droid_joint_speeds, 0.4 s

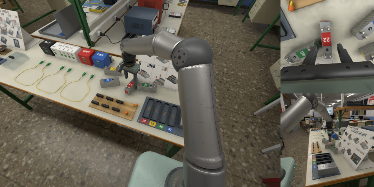R joints -24 45 30 80 -24 61 68, 493 407 102, 0 0 -100, 18 98 0, 52. Torso joints 535. Camera 2 174 677, 56 19 -81, 33 -94 0

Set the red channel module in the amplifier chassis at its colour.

[0.00, 0.00, -0.01, 0.00, 0.00, -0.01, 0.01, 0.52, 0.000]
